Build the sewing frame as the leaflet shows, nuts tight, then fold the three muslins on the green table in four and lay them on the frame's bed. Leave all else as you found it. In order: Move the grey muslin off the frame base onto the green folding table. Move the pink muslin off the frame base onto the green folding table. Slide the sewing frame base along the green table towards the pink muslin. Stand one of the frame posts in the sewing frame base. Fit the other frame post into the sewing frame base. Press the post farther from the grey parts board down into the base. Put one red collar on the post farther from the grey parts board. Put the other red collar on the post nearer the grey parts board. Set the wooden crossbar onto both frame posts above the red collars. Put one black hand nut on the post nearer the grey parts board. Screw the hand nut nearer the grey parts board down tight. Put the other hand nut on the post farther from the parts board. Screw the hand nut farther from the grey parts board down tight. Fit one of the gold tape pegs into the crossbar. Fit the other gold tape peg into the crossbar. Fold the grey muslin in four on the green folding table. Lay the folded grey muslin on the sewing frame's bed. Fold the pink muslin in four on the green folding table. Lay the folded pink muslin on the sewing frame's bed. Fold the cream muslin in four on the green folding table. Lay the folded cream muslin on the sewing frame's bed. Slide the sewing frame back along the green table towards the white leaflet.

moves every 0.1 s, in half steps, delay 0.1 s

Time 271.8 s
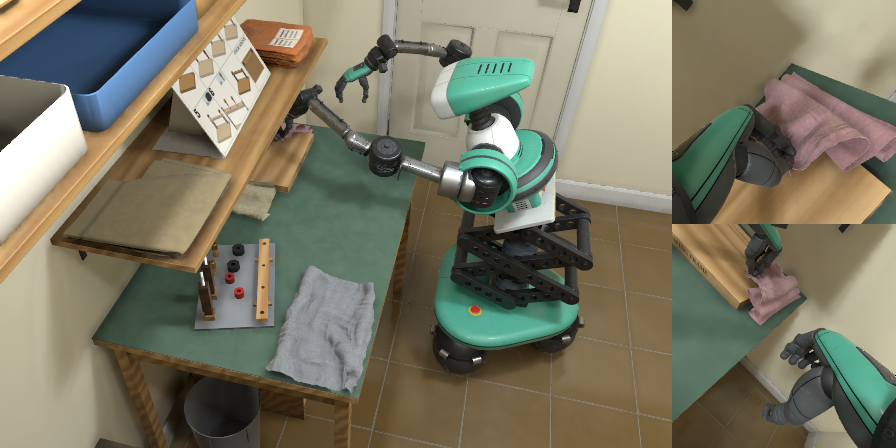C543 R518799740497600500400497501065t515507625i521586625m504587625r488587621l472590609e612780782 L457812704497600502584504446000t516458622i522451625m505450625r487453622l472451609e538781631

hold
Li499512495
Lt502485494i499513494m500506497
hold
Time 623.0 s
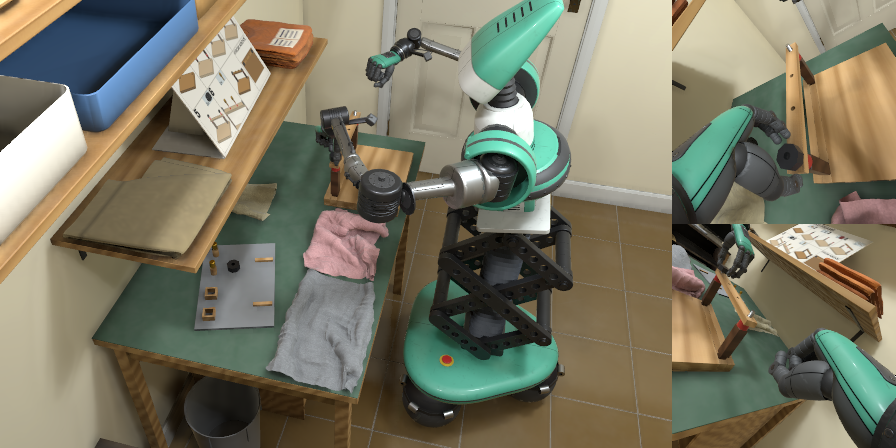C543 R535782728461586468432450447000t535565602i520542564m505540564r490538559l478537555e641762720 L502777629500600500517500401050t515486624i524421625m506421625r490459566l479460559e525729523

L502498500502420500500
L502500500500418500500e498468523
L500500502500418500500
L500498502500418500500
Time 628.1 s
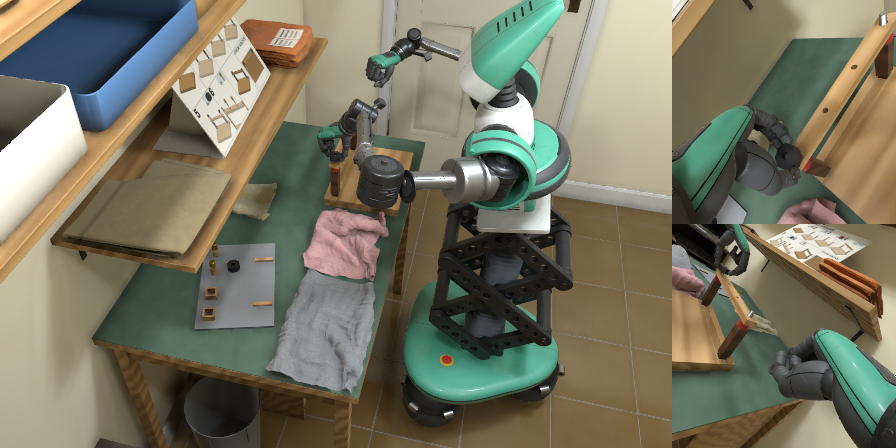C543 R535782728461586468432450447000t535565602i520542564m505540564r490538559l478537555e641762720 L502777629500600500573500431029t516477624i524433625m506431625r490458557l478459552e526721526

L500500500500542500500
L498500500500542500500
L498500500500540500500
L500500500500540500500
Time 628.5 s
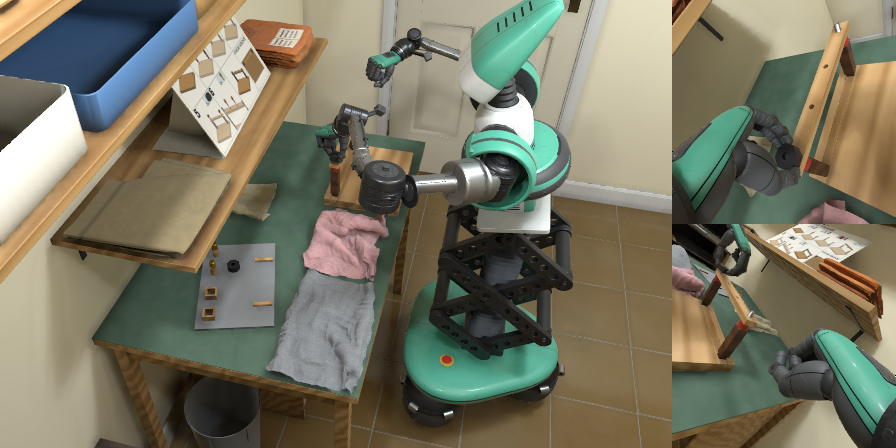C543 R535782728461586468432450447000t535565602i520542564m505540564r490538559l478537555e641762720 L502777629500600500550500413029t516477625i524433625m506431625r490458557l478459552e526723523

L500500500500542500500
L500500500500542500500
L500500500500542500500
L500502500500542500500
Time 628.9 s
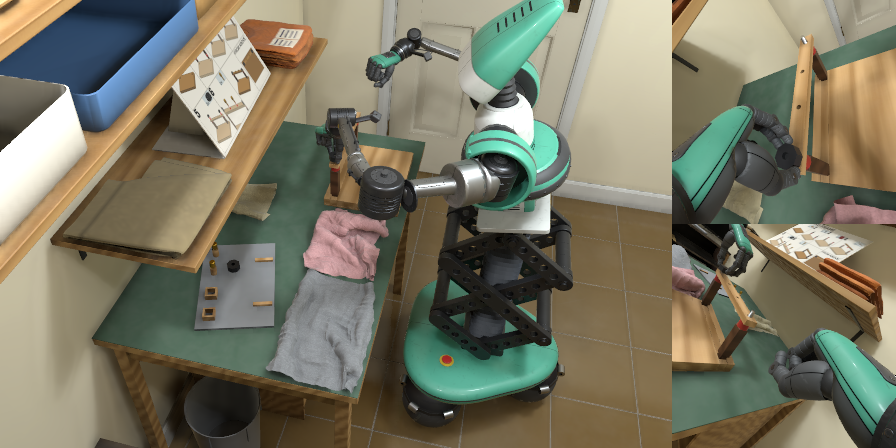C543 R535782728461586469432450447000t535565602i520542564m505540564r490538559l478537555e641762720 L502777629500600500522500403029t516477625i524433625m506431625r490458557l478459552e526727523

L498500500500542500500
L498500500500540500500
L498500500500540500500t498492498m500504499e493512519
L498500500500542500500t498491498i500504500r500499499
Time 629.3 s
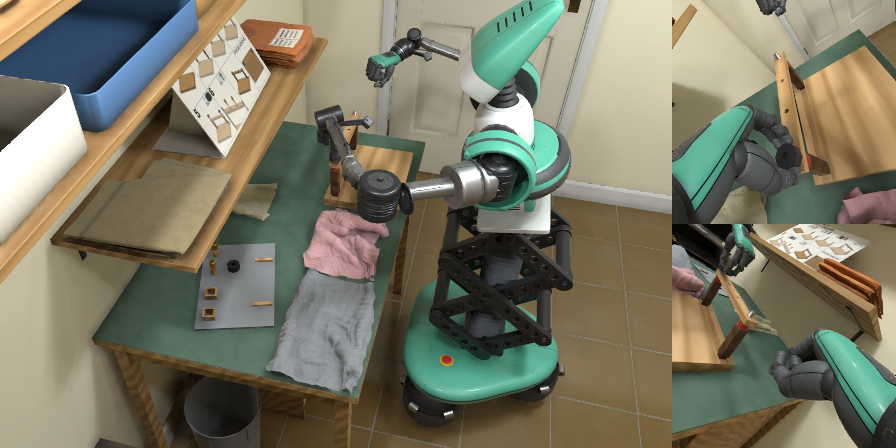C543 R535782728461586469432450447000t535565602i520542564m505540564r490538559l478537555e641762720 L502777629500600500493500400029t516477625i524433625m506432625r490458557l478459552e525731525

L498500500500542500500t498490498l500500499
L498500500500542500500m500505499
L500502500500532500500i499504499r500500499
L500502500500516500500
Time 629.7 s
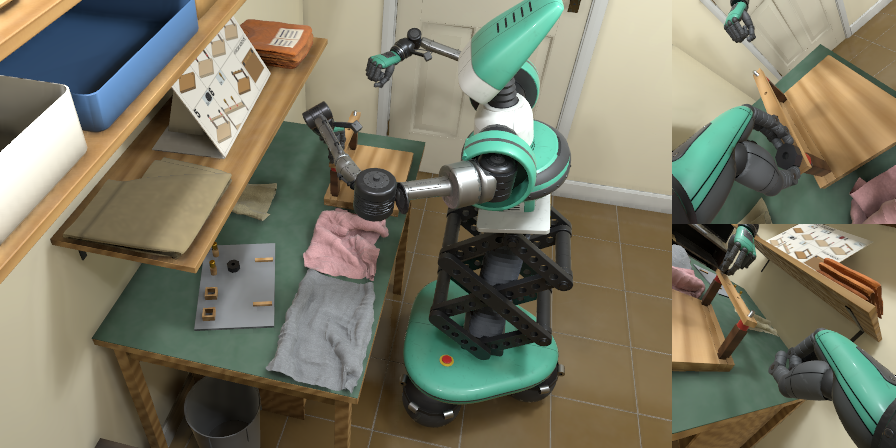C543 R535782728461586469432450447000t535565602i520542564m505540564r490538559l478537555e641762720 L502777629501600501464501407029t516476624i524433626m506431625r490457556l478459551e523734530

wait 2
Lt499493498i500503499m500503499
Lt500498500i500501500m500501500
Lt500501500i500499500m500499500
Lt500501500i500499500m500499500
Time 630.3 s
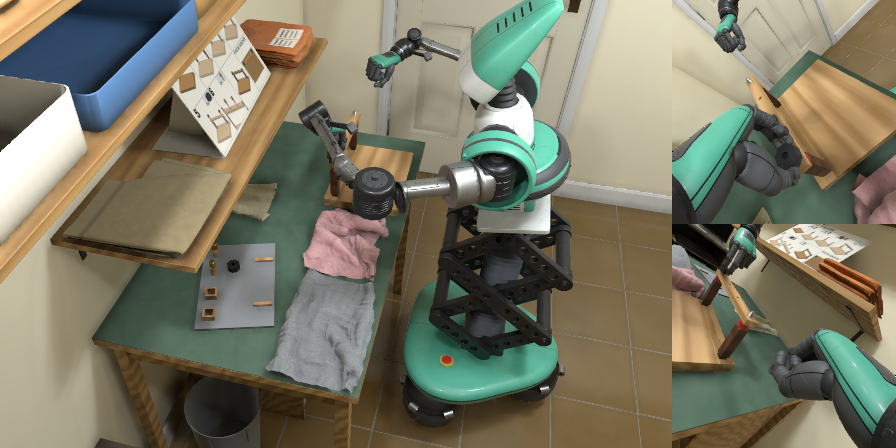C543 R535782728461586468432450447000t535565602i520542564m505540564r490538559l478537555e641762720 L502777629501600501458501409031t516478625i524432626m506431626r490457556l478459551e523734532

Lt500502500i500498500m500498500
L500500500t500502500i500497500m500497500
Lt500505500i500493500m500494500r500501501l500501501
Lt500508500i500490500m500491500r500501502l501502503
Lt500506500m500493500r500502506l501502505
Lr500501504
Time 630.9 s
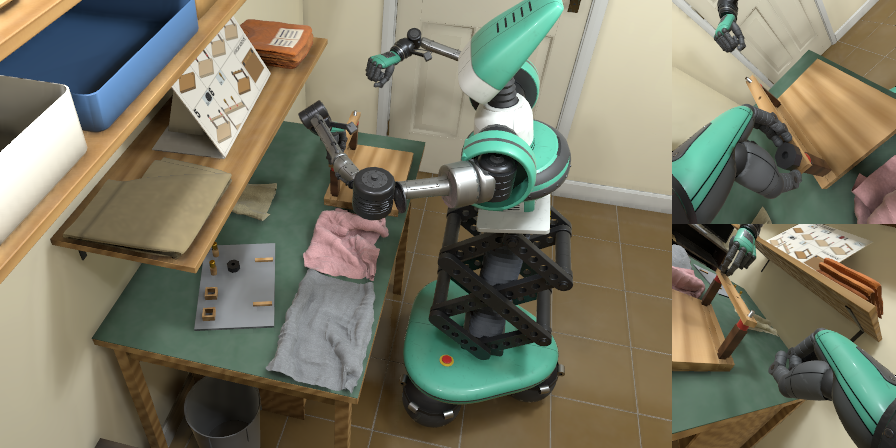C543 R535782728461586468432450447000t535565602i520542564m505540564r490538559l478537555e641762720 L502778629501600501458501409043t515482624i524425626m507424626r490458557l478460552e523734532

Li500499500r500503504
Lr500502503l500500502
Lr500501503
Lr500500502l500500502
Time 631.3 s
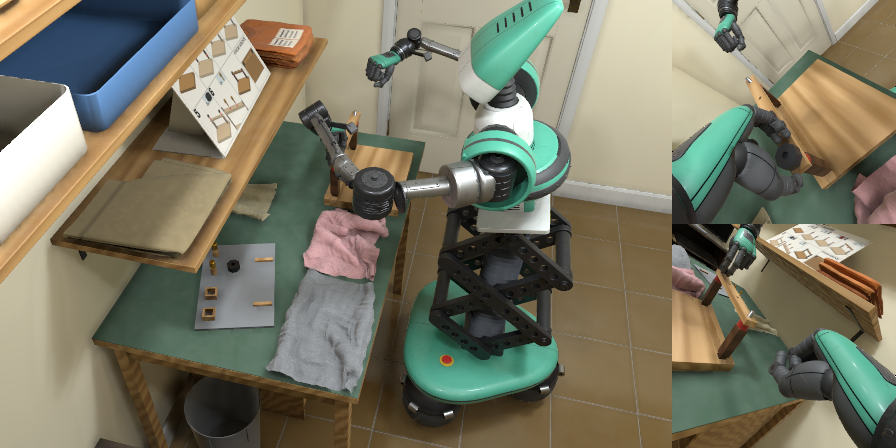C543 R535782728461586468432450447000t535565602i520542564m505540564r490538559l478537555e641762720 L502777629501600501458501409050t515486624i524421626m507420626r490461562l478461556e523734532

hold
Lr500499502l501500502
hold
L500498500500498500500
L500498500500484500500
L500498500500468500500e506484475
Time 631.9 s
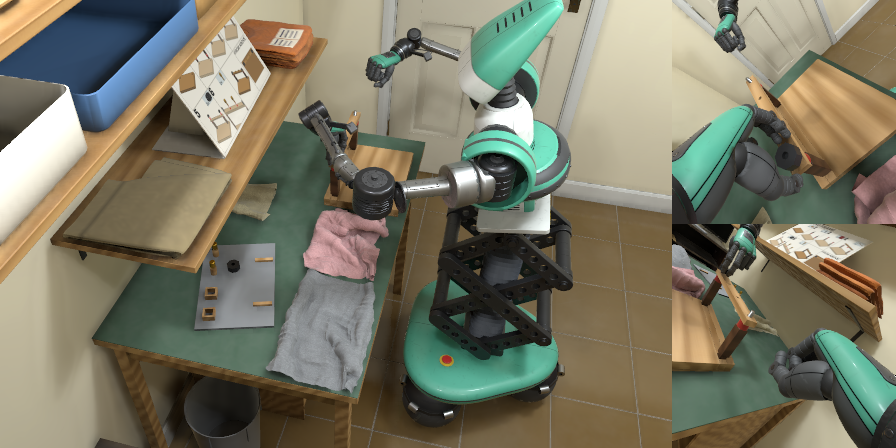C543 R535782728461586468432450447000t535565602i520542564m505540564r490538559l478537555e641762720 L502777629501600501458501409050t515486624i524421626m507420626r490460566l479461559e523734532

L502498498500454500500
L502498498500444500500
L502498500500438500500
L502500500500432500500
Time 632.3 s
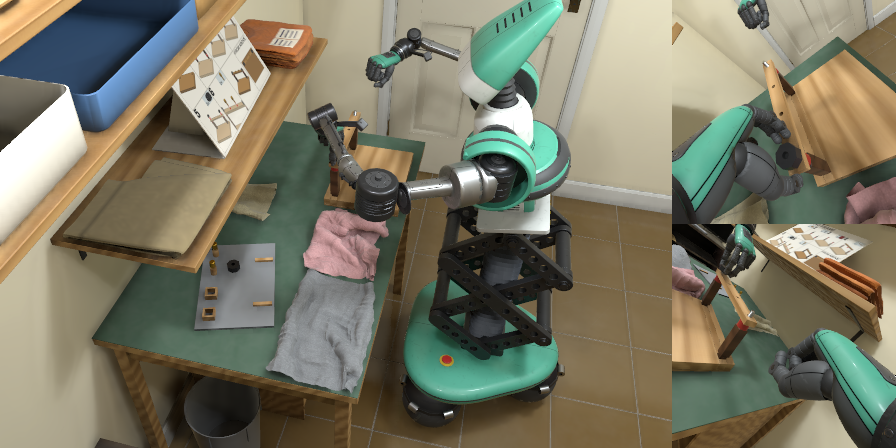C543 R535782728461586468432450447000t535565602i520542564m505540564r490538559l478537555e641763720 L502777629501600500487500401050t515486624i524421626m507420626r490460566l479461559e524731526

L502500500500428500500e511462480
L502500500502424500500
L502498500502422500500
L502500500500418500500e499466520
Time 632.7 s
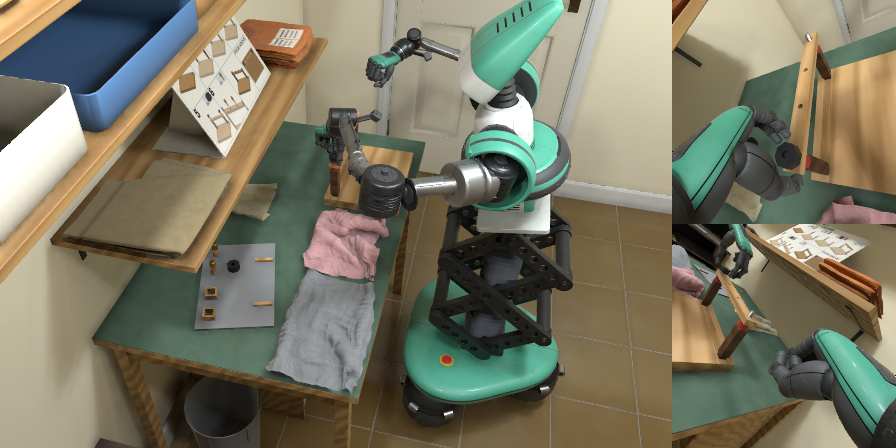C543 R535781728461586468432450447000t535565602i520542564m505540564r490538559l478537555e641762720 L502777629500600500537500407050t515486624i524421626m507420626r490460566l479461559e526724522

L500498500500418500500
L500498500500418500500
L500500500500418500500e490478554
L500500500500420500500
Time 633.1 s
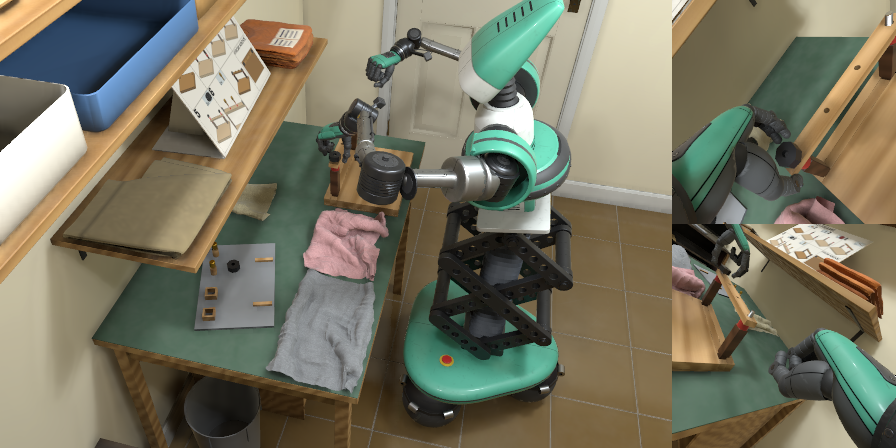C543 R535782728461586468432450447000t535565602i520542564m505540564r490538559l478537555e641762720 L502777629500600501581500442050t515486624i524421626m507420626r490460566l479461559e526719528

L500498500500424500500
L500500500498428500500
L500500500498434500500e496492565
L500500500500440500500
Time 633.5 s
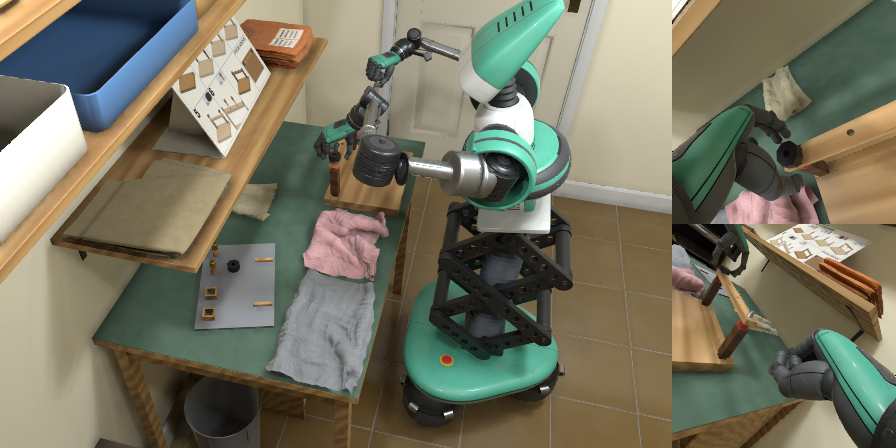C543 R535782728461586469432450447000t535565602i520542564m505540564r490538559l478537555e641762720 L502777629500600501600500492050t515486624i524421626m507420626r490460566l479461559e524716541

L500500500500448500500
L502500500500456498500
L502500500500474498500
hold
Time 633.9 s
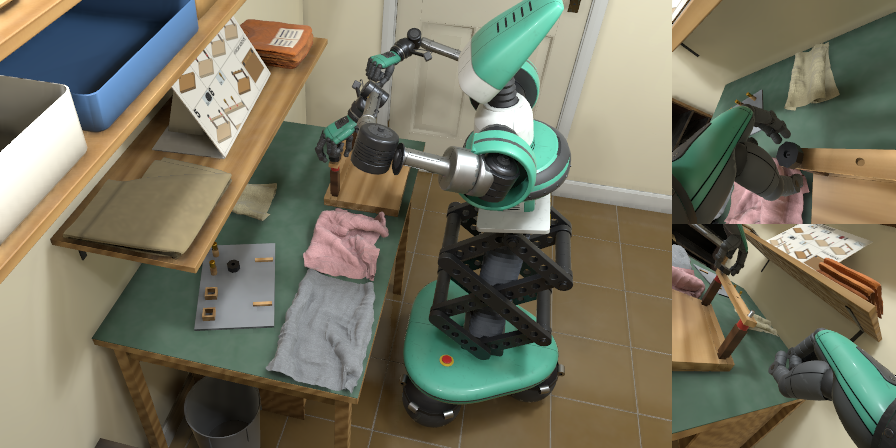C543 R535782728461586469432450447000t535565602i520542564m505540564r490538559l478537555e641762720 L502778629500600501595500530050t515486624i524421626m507420626r490460566l479461559e524716551

hold
Lt500497500i500503500m500503500
Lt500495500i500505500m500506500
Li500505500
Lt500495500i500506500m500506500
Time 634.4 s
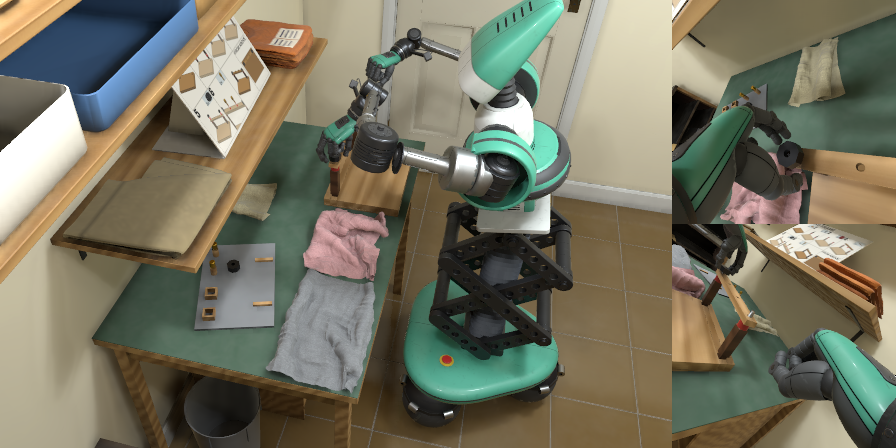C543 R535782728461586469432450447000t535565602i520542564m505540564r490538559l478537555e641762720 L502777629500600500594500534046t515484624i524423626m507423626r490460566l479461559e524716552

Lt500496500i500506500m500506500
Lt500496500i500506500m500506500
Lt499496500i500503500m500506500
Lt499496500i500500499m500506500
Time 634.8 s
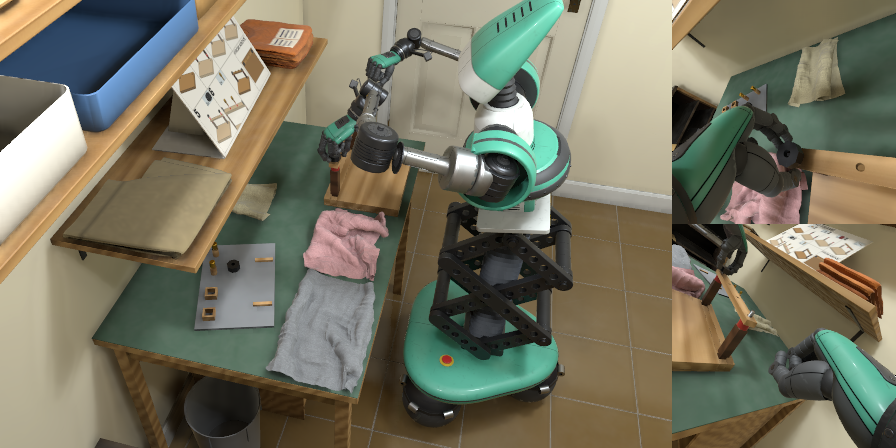C543 R535782728461586468432450447000t535565602i520542564m505540564r490538559l478537555e641762720 L502777629500600500594500534034t516479625i524429626m507430626r490460566l479461559e524716552

Lt500499500i500499500m500501500
Lt500496499i499504499m500502498
Lt501491498i499507499m500504497r500500497l500500498
Lt500495499i499505500m500504499
Lt500494499i500504499m500504499r500500497l501500497
Lr500500497
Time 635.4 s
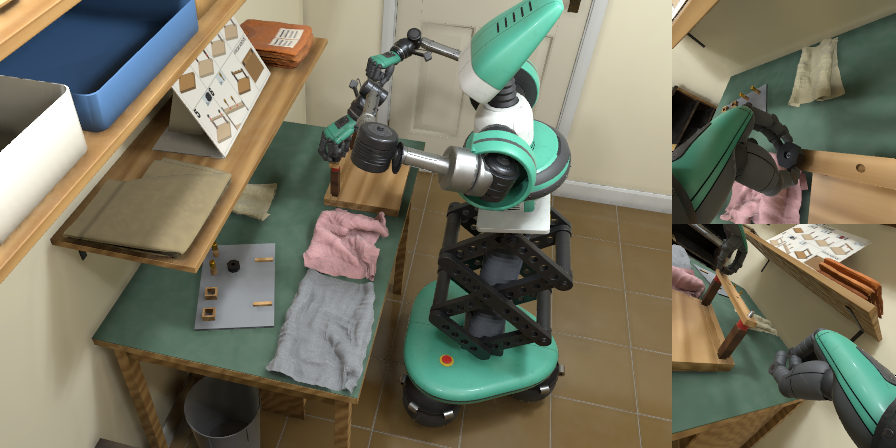C543 R535782728461586468432450447000t535565602i520542564m505540564r490538559l478537555e641762720 L502778629500600500594500534029t515477624i524431625m507433625r490460564l479461558e523716552

Lt501493499r500500497l501499498
Lr500500497l500500498
Lr500500497l500500498
L500498500500502500500t501492498i499504499l500500498
L500500500500516500500r500499498l500499498
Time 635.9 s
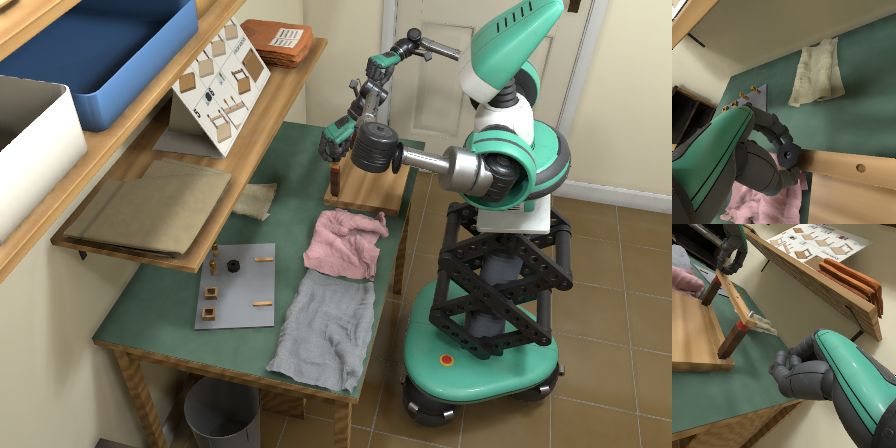C543 R535782728461586468432450447000t535565602i520542564m505540564r490538559l478537555e641762720 L502778629500600500594500534029t515477624i524431625m507433625r490460559l479461554e524716552

L500500500500532502500i499505499r500499498e502490473
L500500500500540502500m499504499l500499498
L500500500500540500500r500499498
L500500500500540500500t499492498l500499499
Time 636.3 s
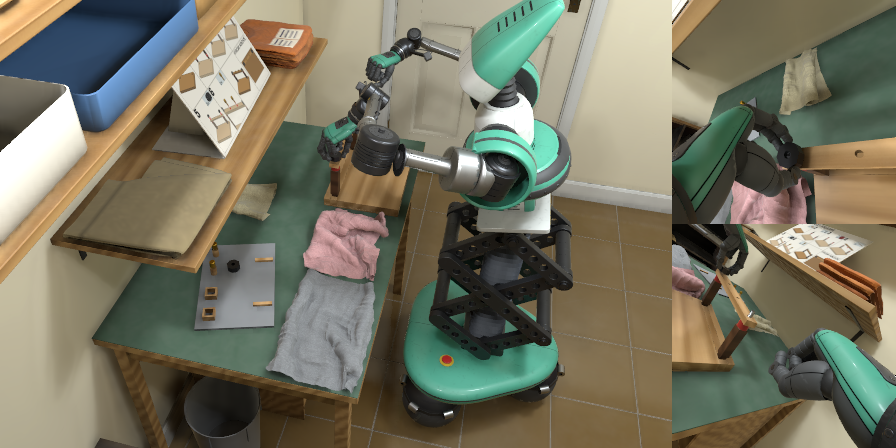C543 R535782728461586468432450447000t535565602i520542564m505540564r490538559l478537555e641762720 L502778629499600500599501513029t516477624i524431625m506433625r490459557l478459552e524715547

L502500500500542500500r499499499l500499499
L502500500500542500500r499498499
L502500500500542500500
L500500500500540500500
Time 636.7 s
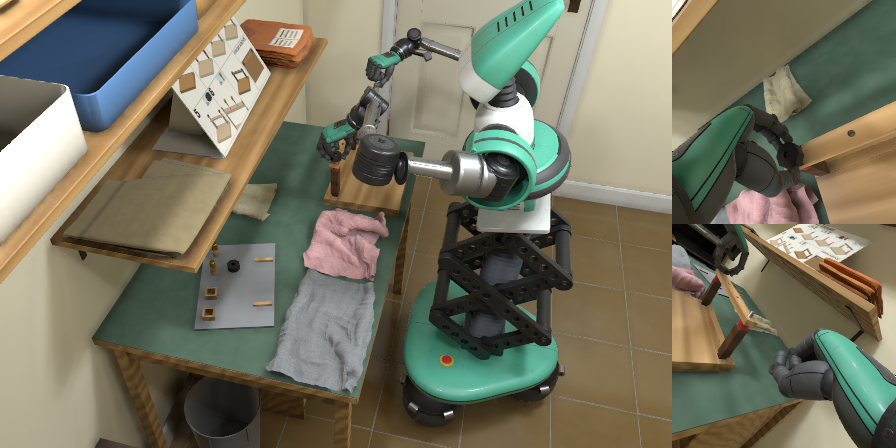C543 R535782728461586468432450447000t535565602i520542564m505540564r490538559l478537555e641762720 L502778629500600500599500483029t516477624i524431625m506434625r490458556l478458551e524716540

L500500500500540500500t499491498e505504465
L500500500500540500500
L500500500500542500500m500504498
L500500500500542498500i500506499
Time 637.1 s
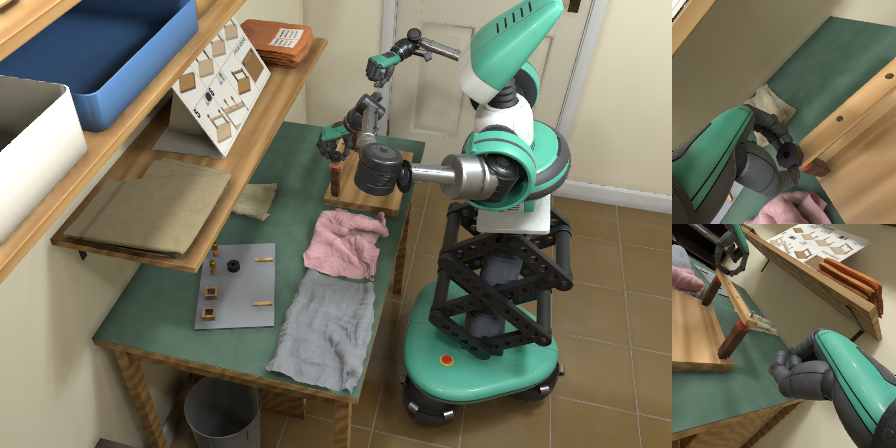C543 R535782728461586468432450447000t535565602i520542564m505540564r490538559l478537555e641763720 L502778629499600500590501456029t515476624i524431625m506434625r490457556l478458551e525717533

L500500500500540498500
L500500500500540500500e506504475
L502500500500542500500
L502500500500542500500
